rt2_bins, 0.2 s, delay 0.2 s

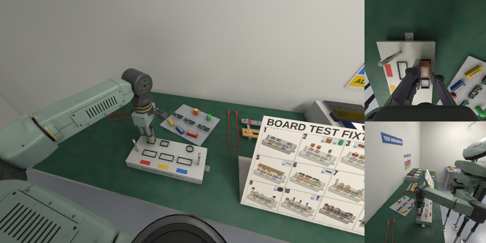R 644 110 75, 0 0 -100, 96 -30 0, 19. Base. Head -3 43. Camera 238 -4 533, 73 -4 -68, -5 -100 0

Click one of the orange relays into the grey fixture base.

0 128 128 124 128 128 128 255 128 128 128 128 128
